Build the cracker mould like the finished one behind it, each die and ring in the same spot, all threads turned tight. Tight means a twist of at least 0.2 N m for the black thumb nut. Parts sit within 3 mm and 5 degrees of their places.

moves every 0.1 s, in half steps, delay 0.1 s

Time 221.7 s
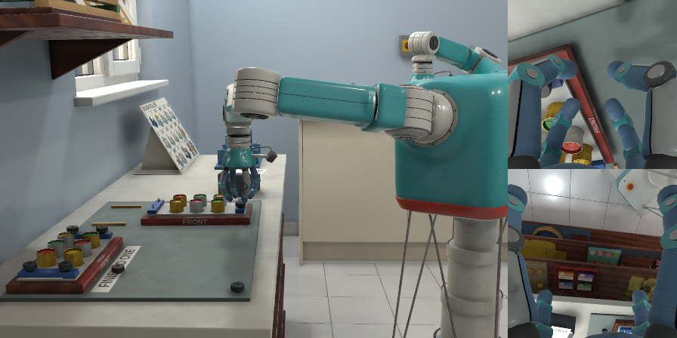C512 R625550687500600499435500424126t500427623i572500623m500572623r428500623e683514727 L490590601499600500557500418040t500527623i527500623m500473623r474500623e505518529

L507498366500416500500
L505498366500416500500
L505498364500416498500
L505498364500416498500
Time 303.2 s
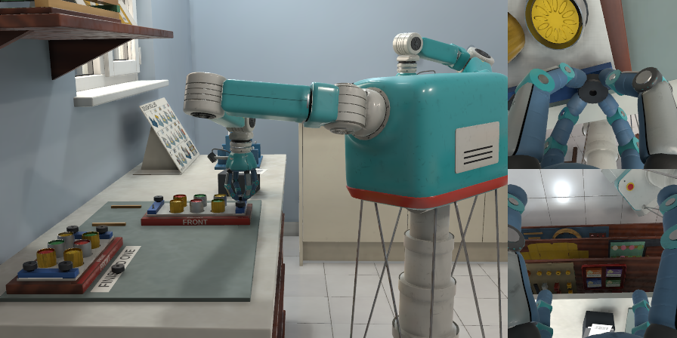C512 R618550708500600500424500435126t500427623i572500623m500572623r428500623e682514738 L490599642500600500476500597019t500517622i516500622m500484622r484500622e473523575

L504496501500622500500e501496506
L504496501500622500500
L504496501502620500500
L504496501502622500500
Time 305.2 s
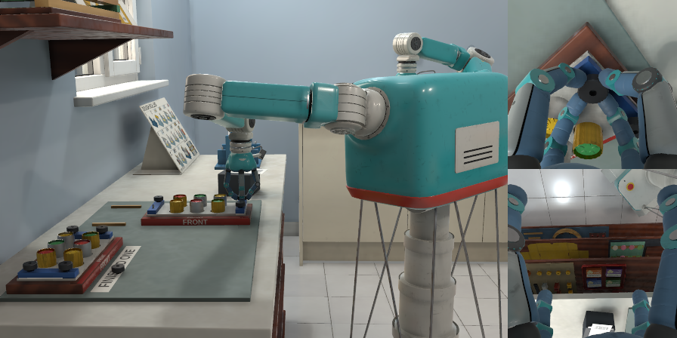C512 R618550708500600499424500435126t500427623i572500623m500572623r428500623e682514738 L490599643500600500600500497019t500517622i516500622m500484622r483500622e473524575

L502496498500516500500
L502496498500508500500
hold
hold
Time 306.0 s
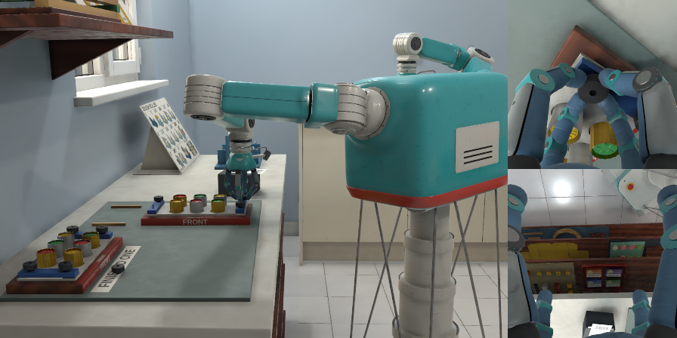C512 R618550708500600499424500435126t500427623i572500623m500572623r428500623e682514738 L490599643500600500596500472019t500517622i516500622m500484622r483500622e473524575

L502496498502524500500
L502496498502516500500
hold
hold
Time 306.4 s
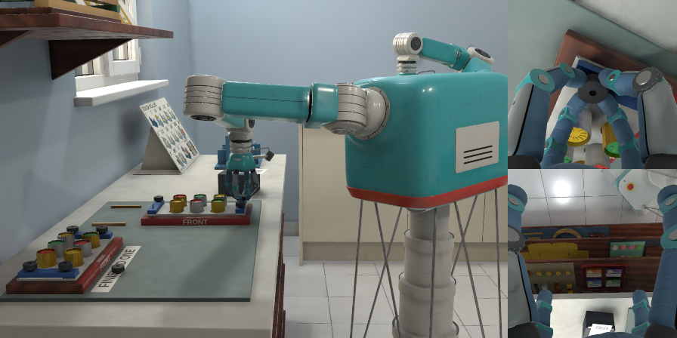C512 R618550708500600499424500435126t500427623i572500623m500572623r428500623e682514738 L490599643500600501592500461019t500517622i516500622m500484622r483500622e473524575

Lt500478487i472501482m500529480r529501481
Lt500492496i489500495m500511495r511500495
Lt500501500i501500500m500499500r499500500
Lt500502500i502500500m500498500r498500500
Lt500503500i503500500m500498500r498500500
Lt500504500i503500500m500497500r497500500
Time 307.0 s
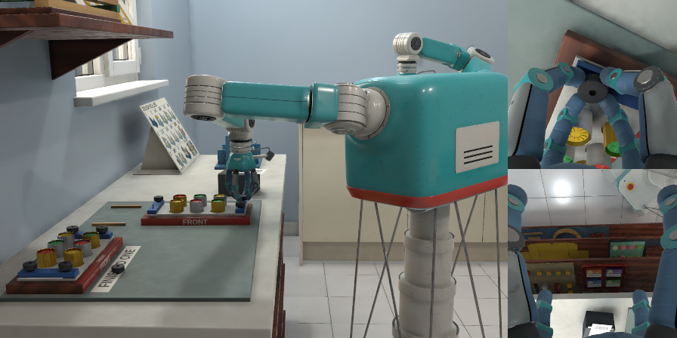C512 R618550708500600500424500435126t500427623i572500623m500572623r428500623e682514738 L490599643500600501592500461025t500519623i519500622m500481623r481500623e473524575

Lt500507500i508500500m500492500r492500500
Li507500500m500492499r493500500
Lm500494500
hold
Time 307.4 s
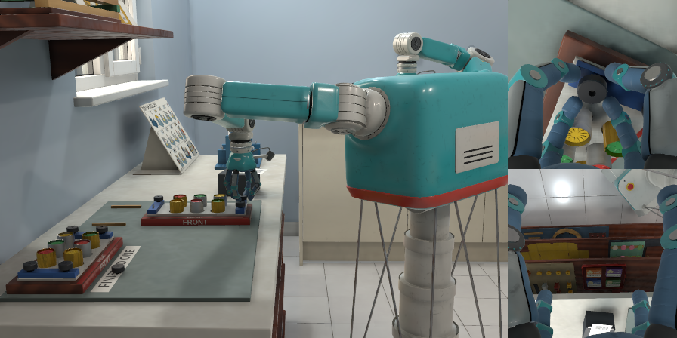C512 R618550708500600500424500435126t500427623i572500623m500572623r428500623e682514738 L490599643500600501592500461039t500526623i526500622m500474622r474500623e473524575

L498494498i501500501
L495476491
L491458479500498500500t500501500
L475458446500486500500
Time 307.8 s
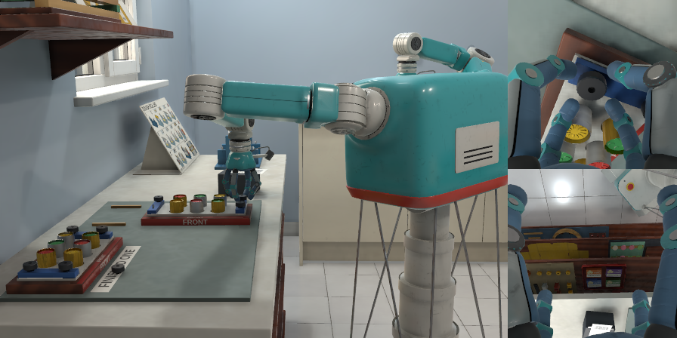C512 R618550708500600499424500435126t500427623i572500623m500572623r428500623e682514738 L489596641500600501592500461040t500526623i527500623m500473623r473500623e474522572

L456468416500470500500
L443482394500448500500
L440494387498428500500
L440498387498418500500
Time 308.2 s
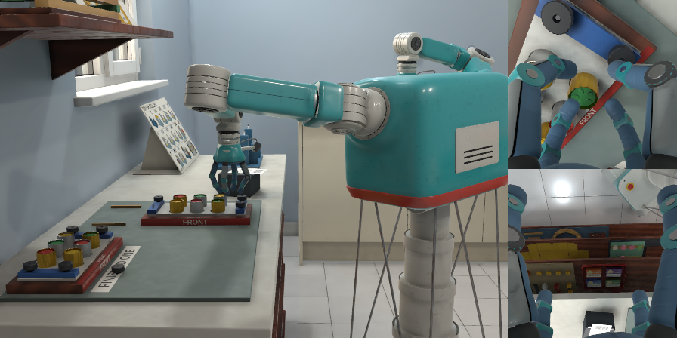C512 R618550708500600499424500435126t500427623i572500623m500572623r428500623e682514738 L477591620500600500600500497041t500527623i527500623m500473623r473500623e479516550

L440498387500418500500
L438498385500418500500
L438498385500418498500
L440500385500418498500
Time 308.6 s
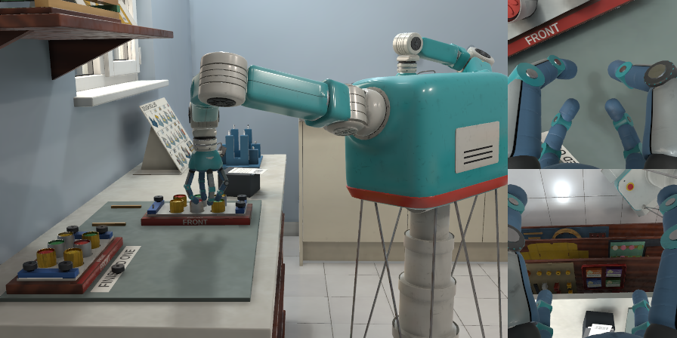C512 R618550708500600499424500435126t500427623i572500623m500572623r428500623e682514738 L466591599500600501587500549041t500527623i527500623m500473623r473500623e490511533

L440500385500418500500e544486453
L440498387500418500500
L438498387500418500500
L440498385498420500500
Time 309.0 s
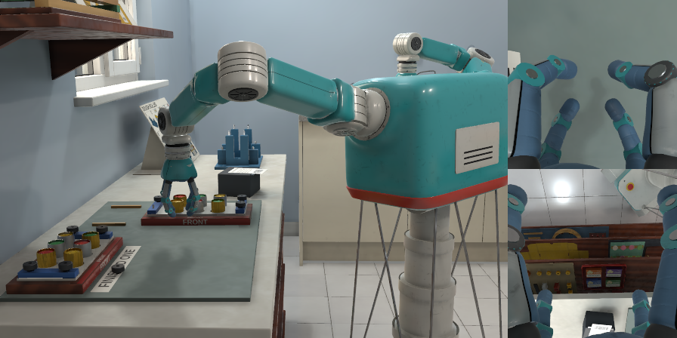C512 R618550708500600499424500435126t500427623i572500623m500572623r428500623e682514739 L452591574500600501543499590041t500527623i527500623m500473623r473500623e498508525

L440498385498418500500
L440498387500418500500
L441500392500418500500
L446502402500418500500
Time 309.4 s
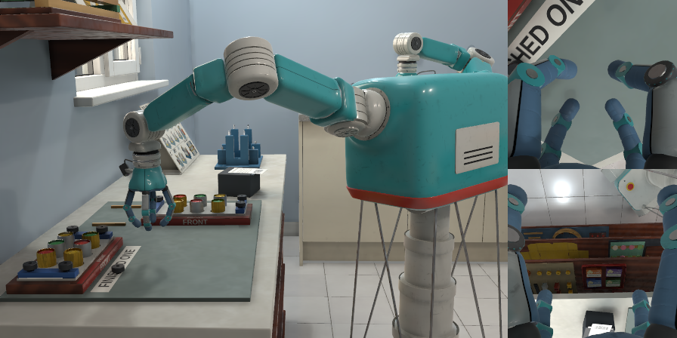C512 R618550708500600500424500435126t500427623i572500623m500572623r428500623e682514738 L439591549500600501482499598041t500527623i527500623m500473623r473500623e500508524

L456506418500422500500
L469512444500440500500
L482516465498460500500
L492510483498480500500
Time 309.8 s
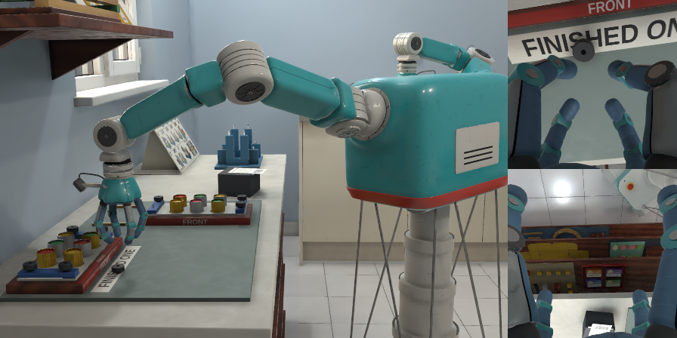C512 R618550708500600500424500435126t500427623i572500623m500572623r428500623e682514738 L431593534500600501436499577041t500527623i527500623m500473623r473500623e496510527

hold
hold
hold
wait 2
L500498502
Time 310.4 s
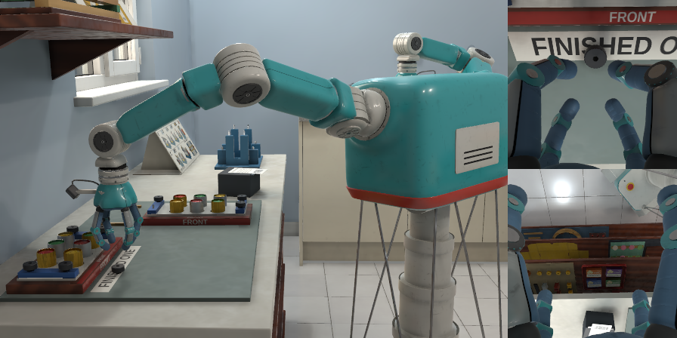C512 R618550708500600500424500435126t500427623i572500623m500572623r428500623e682514738 L430594533500600500432500574041t500527623i527500623m500473623r473500623e495510527

hold
hold
hold
L496522501i498500499m500501500
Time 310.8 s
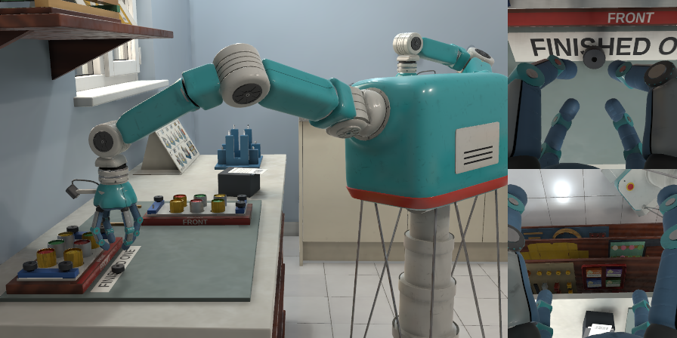C512 R618550708500600500424500435126t500427623i572500623m500572623r428500623e682514739 L430594533500600500432500574041t500527623i527500623m500473623r473500623e495510527

L494544503t500492497i487500495m500512496r511500496
L494554503t500498500i497500500m500503500r502500500
L498550502t500494498i491500497m500509497r509500497
L502540500t500485494i480500490m500521490r521500490
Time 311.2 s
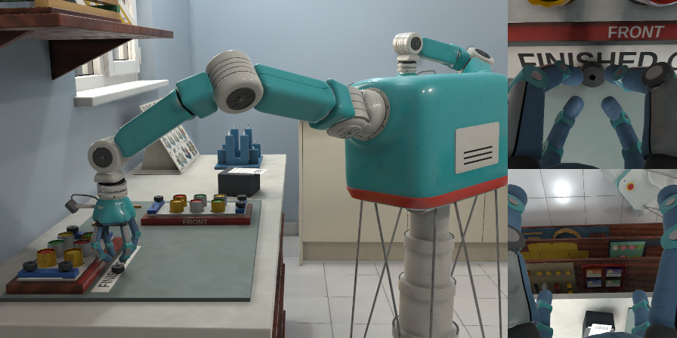C512 R618550708500600500424500435126t500427623i572500623m500572623r428500623e682514739 L429606534500600500432500574028t500522621i519500621m500481621r480500621e491515530

L502526500t500499500i498500500m500502500r502500500
L500512498t500501501i499500501m500501501r500500501
L500514500t500510505i510500505m500489505r491500505
L500514500500500498500t500511505i512500505m500487505r490500505
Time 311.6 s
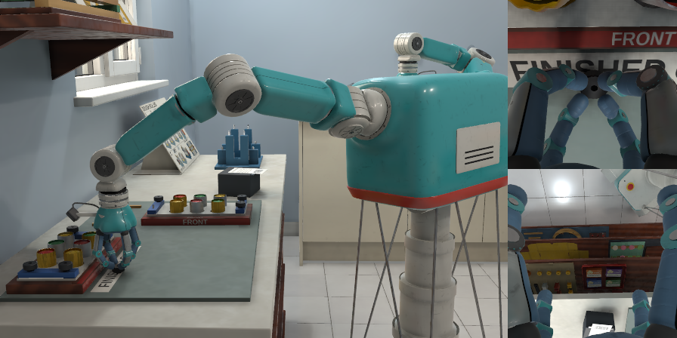C512 R619550708500600499424499435126t500427623i572500623m500572623r428500623e682514738 L429607534500600500432499574025t500520621i518500621m500481622r481500620e490515531

Lt500512506i514500506m500486505r489500506
Lt500503502i505500502m500496501
L502488500t500498500i501500500m500501500r499500501
L502464500t500497498r500500499
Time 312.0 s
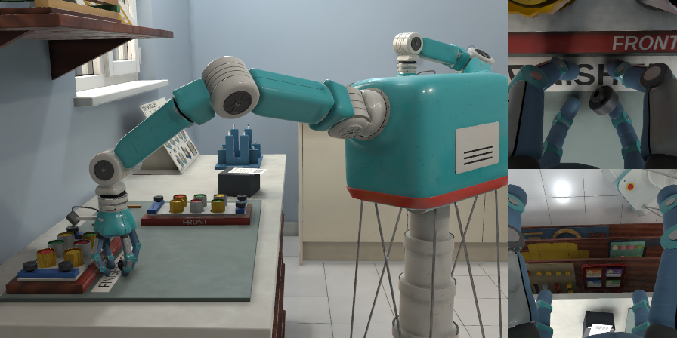C512 R618550708500600500424500435126t500427623i572500623m500572623r428500623e682514739 L429608534500600500432500574038t500526625i525500624m500474624r474500625e490516531

L500436498i498500499r502500498
L500418498t500499499
L500430498r502500499
L500468498r501500500
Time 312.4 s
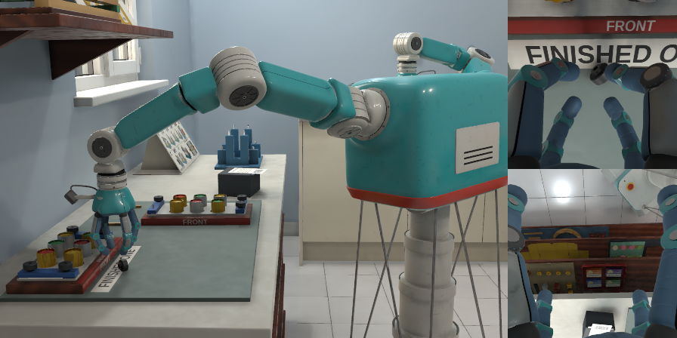C512 R618550708500600500424500435126t500427623i572500623m500572623r428500623e682514739 L429594534500600500432500573034t500524623i524500623m500476624r476500623e494511528

L500500500
hold
hold
hold
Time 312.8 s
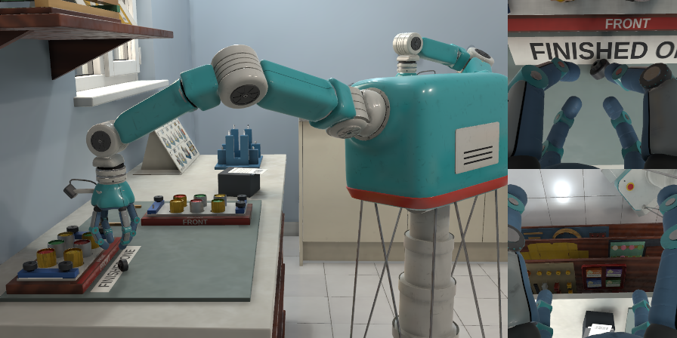C512 R618550708500600500424500435126t500427623i572500623m500572623r428500623e682514739 L429594534500600500432500573034t500524623i524500623m500476624r476500623e494511528

L501498504500496500500t500507500i507500500m500493500r493500500
L503496510500492500500t500508500i508500500
L503496508i507500500
hold
hold
